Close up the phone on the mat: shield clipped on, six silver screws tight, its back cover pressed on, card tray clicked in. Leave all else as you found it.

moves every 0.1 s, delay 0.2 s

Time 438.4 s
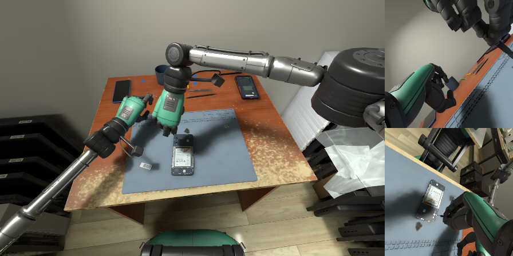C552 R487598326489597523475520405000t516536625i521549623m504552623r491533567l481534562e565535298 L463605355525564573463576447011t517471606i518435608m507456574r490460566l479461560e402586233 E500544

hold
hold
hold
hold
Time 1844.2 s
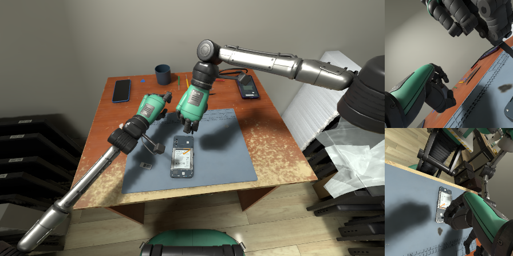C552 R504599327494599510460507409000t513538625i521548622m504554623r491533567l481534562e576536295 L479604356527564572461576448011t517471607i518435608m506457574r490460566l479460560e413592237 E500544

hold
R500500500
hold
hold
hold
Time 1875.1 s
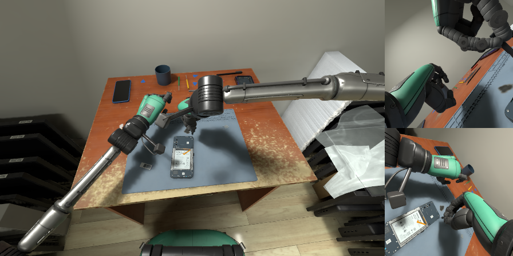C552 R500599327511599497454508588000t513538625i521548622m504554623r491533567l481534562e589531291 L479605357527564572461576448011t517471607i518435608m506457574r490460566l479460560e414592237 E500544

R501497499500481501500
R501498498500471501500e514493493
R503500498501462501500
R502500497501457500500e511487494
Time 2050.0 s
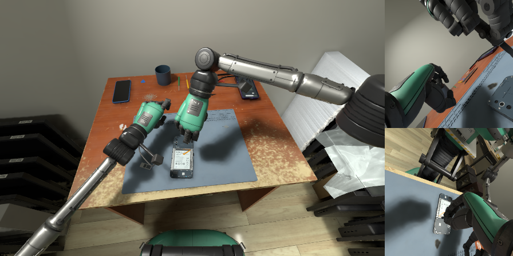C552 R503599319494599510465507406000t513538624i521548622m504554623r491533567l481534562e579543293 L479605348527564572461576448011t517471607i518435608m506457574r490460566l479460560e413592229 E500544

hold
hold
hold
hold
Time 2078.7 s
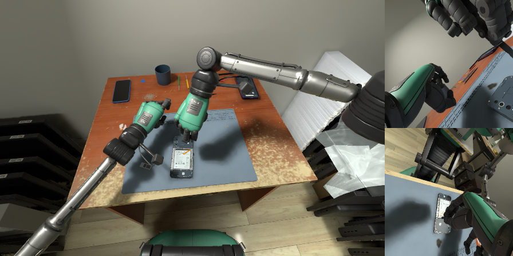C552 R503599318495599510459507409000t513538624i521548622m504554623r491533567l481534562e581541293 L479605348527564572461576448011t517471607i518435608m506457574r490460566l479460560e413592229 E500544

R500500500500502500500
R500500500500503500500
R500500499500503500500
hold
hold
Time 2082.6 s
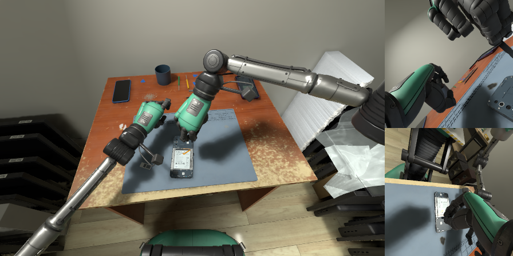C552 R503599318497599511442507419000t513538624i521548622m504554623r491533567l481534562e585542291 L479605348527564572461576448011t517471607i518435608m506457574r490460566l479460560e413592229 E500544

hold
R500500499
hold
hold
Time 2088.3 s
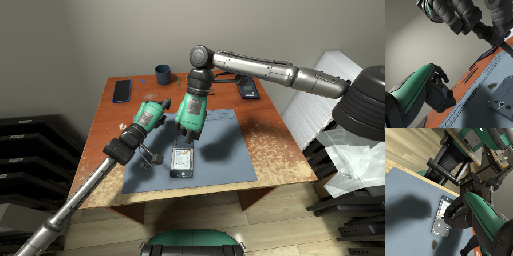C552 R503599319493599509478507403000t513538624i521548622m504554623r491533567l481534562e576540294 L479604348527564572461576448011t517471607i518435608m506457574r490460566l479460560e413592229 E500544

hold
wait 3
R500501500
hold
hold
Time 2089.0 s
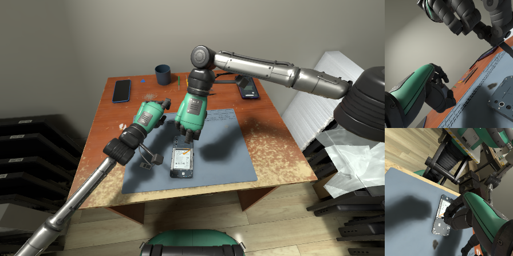C552 R503599319493599509475507403000t513538624i521548622m504554623r491533567l481534562e577540294 L479604348527564572461576448011t517471607i518435608m506457574r490460566l479460560e413592229 E500544

hold
R500499499
hold
R501498500500501500500
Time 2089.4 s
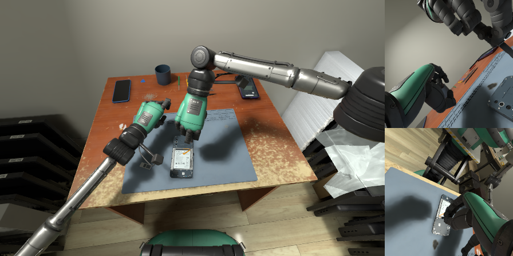C552 R503599319493599509476507403000t513538624i521548622m504554623r491533567l481534562e577541294 L479604348527564572461576448011t517471607i518435608m506457574r490460566l479460560e413592229 E500544

R501499500500503500500
R500499500500504500500
R500500499500504500500
hold
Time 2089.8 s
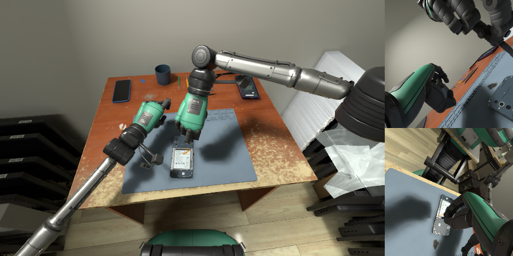C552 R504598319493599509472507404000t513538624i521548622m504554623r491533567l481534562e578541294 L479604348527564572461576448011t517471607i518435608m506457574r490460566l479460560e413592229 E500544

R500500500
hold
hold
hold
R500500499500502500500
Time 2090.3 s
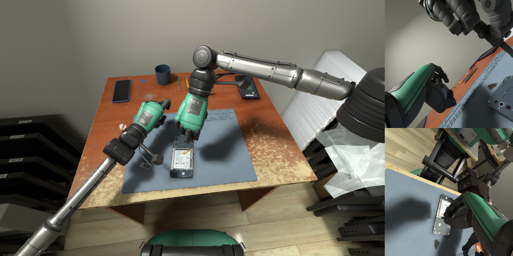C552 R503599319493599509470507405000t513538624i521548622m504554623r491533567l481534562e578541294 L479604348527564572461576448011t517471607i518435608m506457574r490460566l479460560e413592229 E500544

R500500499500504500500
hold
hold
R500499500500502500500
R500499500500504500500
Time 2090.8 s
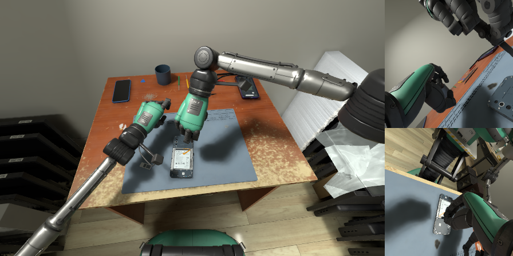C552 R503599318494599510467507406000t513538624i521548622m504554623r491533567l481534562e579541294 L479604348527564572461576448011t517471607i518435608m506457574r490460566l479460560e413592229 E500544

hold
hold
R500500500500502500500
R499500500500504500500
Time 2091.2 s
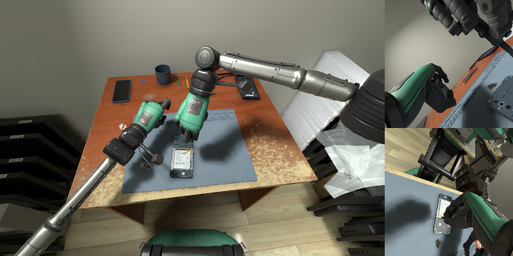C552 R504598318494599510464507407000t513538624i521548622m504554623r491533567l481534562e580541293 L479604348527564572461576448011t517471607i518435608m506457574r490460566l479460560e413592229 E500544

hold
hold
hold
R500500499500502500500
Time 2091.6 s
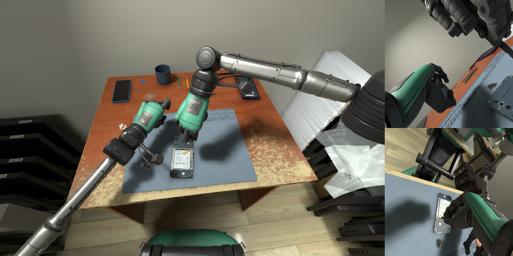C552 R503599318494599510460507408000t513538624i521548622m504554623r491533567l481534562e580541293 L479604348527564572461576448011t517471607i518435608m506457574r490460566l479460560e413592229 E500544

R500500499500504500500
hold
hold
R500499500
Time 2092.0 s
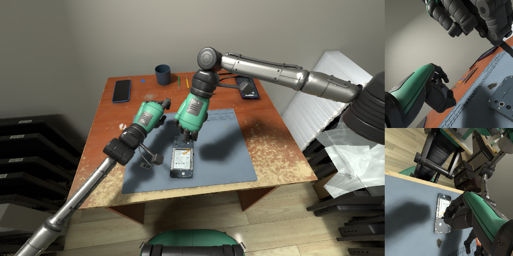C552 R503599318495599510457507410000t513538624i521548622m504554623r491533567l481534562e581541293 L479604348527564572461576448011t517471607i518435608m506457574r490460566l479460560e413592229 E500544

hold
hold
R500500500
R500501500
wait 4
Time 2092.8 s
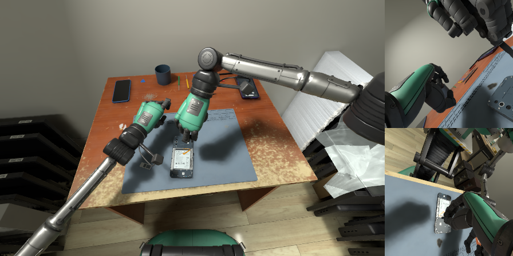C552 R503599318495599510457507410000t513538624i521548622m504554623r491533567l481534562e581541293 L479604348527564572461576448011t517471607i518435608m506457574r490460566l479460560e413592229 E500544

hold
R501501500
hold
R500501500500503500500
R499500499500506500500
R500500499499510499500
R500500499499512499500
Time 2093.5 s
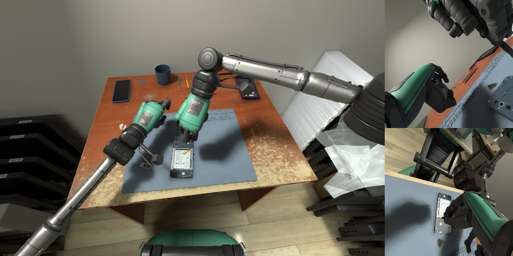C552 R503599318495599510455507411000t513538624i521548622m504554623r491533567l481534562e582542292 L479604348527564572461576448011t517471607i518435608m506457574r490460566l479460560e413592229 E500544

R500501500500513500500e509497497
R499501499500513500500
R499500499500513500500
R499500499500513500500
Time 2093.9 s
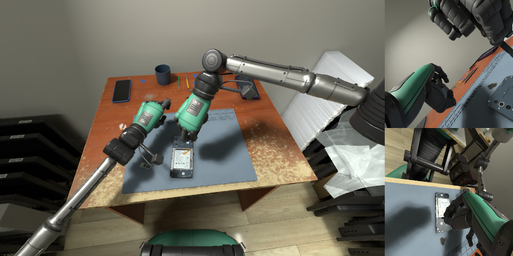C552 R503599318498599510439507421000t513538624i521548622m504554623r491533567l481534562e585541291 L479604348527564572461576448011t517471607i518435608m506457574r490460566l479460560e413592229 E500544

R500500500500511500500
R500501499500509500500
hold
hold
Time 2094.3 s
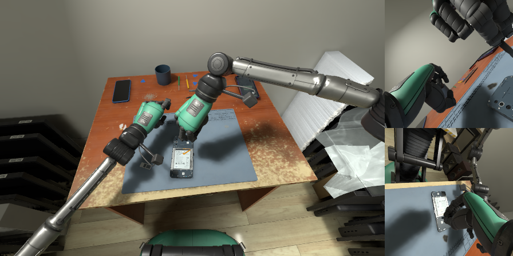C552 R503599318499599511429507430000t513538624i521548622m504554623r491533567l481534562e589541290 L479605348527564572461576448011t517471607i518435608m506457574r490460566l479460560e413592229 E500544

R500500500
hold
hold
R500501500500504500500
R500501500500509500500
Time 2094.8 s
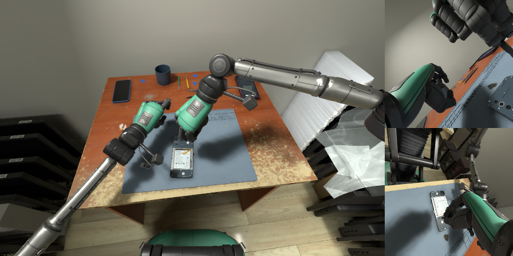C552 R503599318499599511427507432000t513538624i521548622m504554623r491533567l481534562e589541289 L479605348527564572461576448011t517471607i518435608m506457574r490460566l479460560e413592229 E500544

R500500500499514500500
R499500499499516500500
R498500500500518500500
R498501499500518500500e510495495
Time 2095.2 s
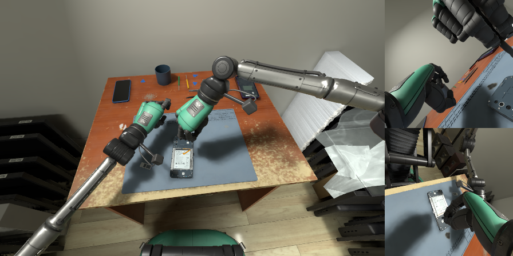C552 R503599318501600510416506446000t513538624i521548622m504554623r491533567l481534562e592541288 L479605348527564572461576448011t517471607i518435608m506457574r490460566l479460560e413592229 E500544

R499500500500518500500
R499500500500518500500
R499501500500518500500
R498501499500518500500
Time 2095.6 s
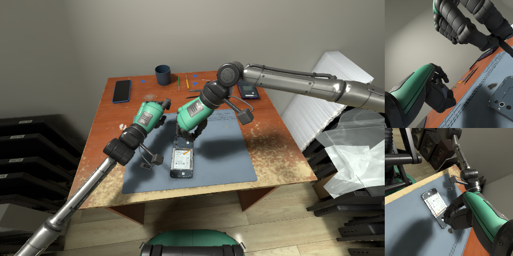C552 R502599318504599509405507468000t513538624i521548622m504554623r491533567l481534562e595540286 L479605348527564572461576448011t517471607i518435608m506457574r490460566l479460560e413592229 E500544

R498500499500518500500
R499500500500518500500
R499501501500515499500
R499501500499512500500
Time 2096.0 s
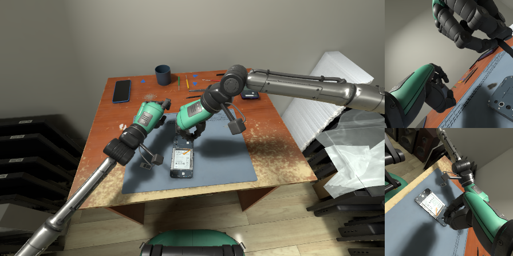C552 R502599317506599508400507493000t513538624i521548622m504554623r491533567l481534562e598538285 L479605348527564572461576448011t517471607i518435608m506457574r490460566l479460560e413592229 E500544

R499500500500507500500
Re501496500
hold
hold
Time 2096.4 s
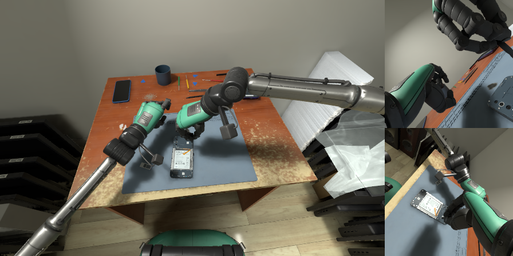C552 R501599317507599507400507505000t513538624i521548622m504554623r491533567l481534562e599538284 L479605348527564572461576448011t517471607i518435608m506457574r490460566l479460560e413592229 E500544

hold
R500501499499504500500
R500501500499509500500
R499501500500513500500
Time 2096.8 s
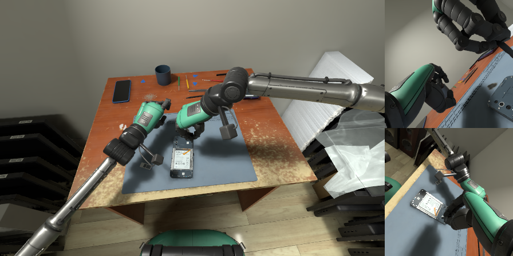C552 R501599317507600507400507506000t513538624i521548622m504554623r491533567l481534562e599537284 L479605348527564572461576448011t517471607i518435608m506457574r490460566l479460560e413592229 E500544

R499500500500516500500
R499500500500518500500
R499501501500518499500
R499501501500518499500
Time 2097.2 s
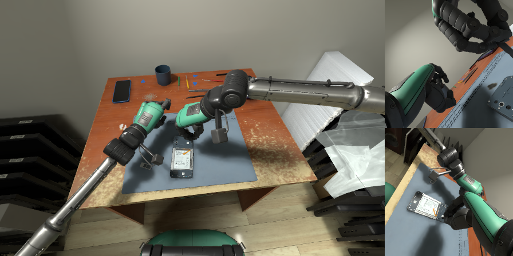C552 R501599317508600505404507527000t513538624i521548622m504554623r491533567l481534562e599537284 L479605348527564572461576448011t517471607i518435608m506457574r490460566l479460560e413592229 E500544

R498500500500518500500
R499500500500519500500
R499501501500518500500e496501503
R499501501500518500500
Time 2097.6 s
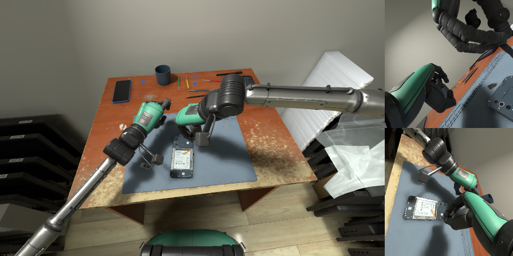C552 R501599318510599502415507553000t513538624i521548622m504554623r491533567l481534562e598538285 L479605348527564572461576448011t517471607i518435608m506457574r490460566l479460560e413592229 E500544

R499500501499517500500
R499501500499515499500
R500501501500512499500
R500501500500507500500
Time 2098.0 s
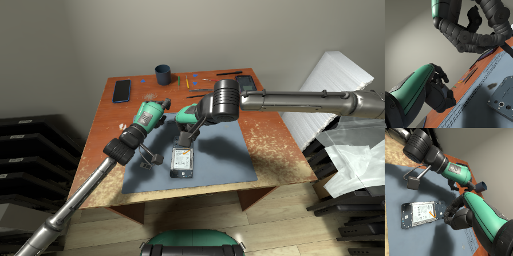C552 R500599318510599499428508569000t513538624i521548622m504554623r491533567l481534562e596538286 L479604348527564572461576448011t517471607i518435608m506457574r490460566l479460560e413592229 E500544

R500501500500503500500
hold
hold
hold
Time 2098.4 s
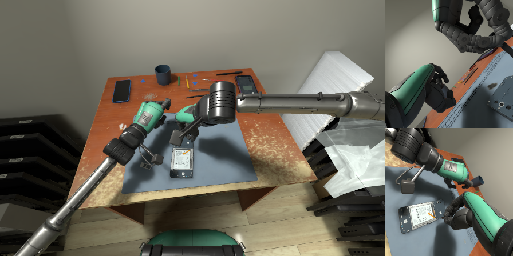C552 R500599318510599499433508574000t513538624i521548622m504554623r491533567l481534562e595539286 L479604348527564572461576448011t517471607i518435608m506457574r490460566l479460560e413592229 E500544

R500501500500504500500
R500501500500508500500
R499501500499513500500
R499501501499516500500
R499501501500518500500
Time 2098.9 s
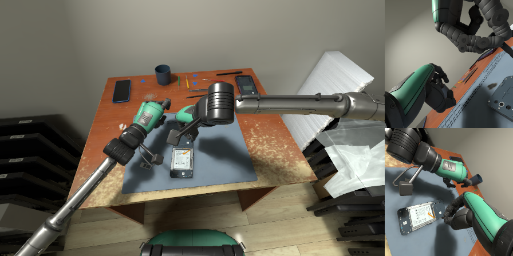C552 R500599318510599498439508578000t513538624i521548622m504554623r491533567l481534562e594540287 L479604348527564572461576448011t517471607i518435608m506457574r490460566l479460560e413592229 E500544

R500501501500518499500e488501506
R500501501500518499500
R500501501499518499500
R500501501499518500500
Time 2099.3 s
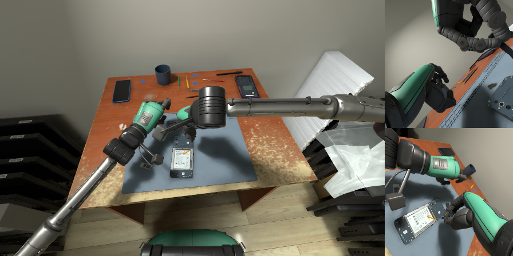C552 R500599319510599495460508591000t513538624i521548622m504554623r491533567l481534562e590541289 L479604348527564572461576448011t517471607i518435608m506457574r490460566l479460560e413592229 E500544

R500501501499518500500
R500501501500518500500
R500501501500517499500
R500501500500515499500
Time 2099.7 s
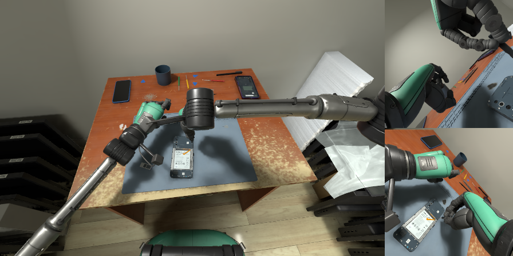C552 R500599319508599492487509599000t513538624i521548622m504554623r491533567l481534562e585543291 L479605348527564572461576448011t517471607i518435608m506457574r490460566l479460560e413592229 E500544

R500501500499512499500e490500504
R500501500499507500500
hold
R500501499500500500500
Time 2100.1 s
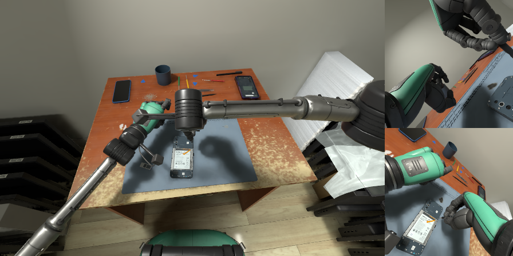C552 R500599320507599491504509600000t513538624i521548622m504554623r491533567l481534562e581544292 L479605348527564572461576448011t517471607i518435608m506457574r490460566l479460560e413592229 E500544

hold
hold
R500500500500500500500
R499499500
